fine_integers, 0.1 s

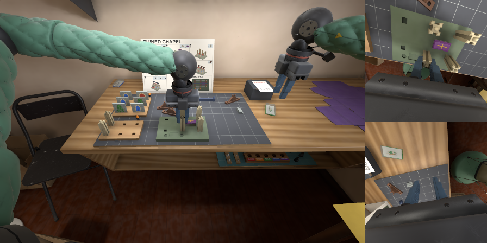R 705 -224 182, 1 0 -100, -97 -23 0, 34. L 587 119 86, -1 0 -100, 23 -97 0, 19. Camera 145 18 463, 74 17 -65, 22 -98 0
70534,-22376,18213,24626,-19504,113,3380,58682,11890,8633,31203,3562,-95,1911

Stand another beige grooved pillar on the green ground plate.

70517,-22409,18225,24629,-19502,108,3380,58652,11917,8156,31199,3564,-114,11
